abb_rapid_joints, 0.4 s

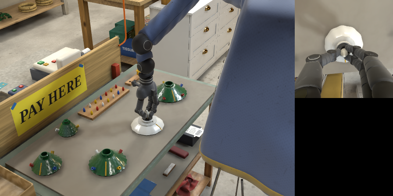R joints 91 44 -122 116 -62 -15 -101, 618 -259 88, 3 -2 -100, -18 -98 1, 8, tips 0 -19 176, 15 13 178, -15 11 178. Torso joints 861. Base. Camera -152 899 1070, 46 -70 -54, -85 -53 -3
MoveAbsJ [91.2,44.3,-122.2,116.2,-61.6,-14.8,-101.3], vmax, fine, tool0;
g_MoveTo 8.4;
Set_thumb [0.0,-19.2,175.7];
Set_index [15.2,12.6,178.2];
Set_middle [-15.2,10.7,177.7];
Set_torso [861.5];
Set_base [0.0,0.0,0.0];

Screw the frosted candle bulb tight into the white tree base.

MoveAbsJ [88.7,45.4,-118.1,115.7,-64.4,-15.4,-56.4], vmax, fine, tool0;
g_MoveTo 0.0;
Set_thumb [0.0,-13.9,173.8];
Set_index [15.2,6.5,175.9];
Set_middle [-15.2,6.6,176.2];
Set_torso [859.8];
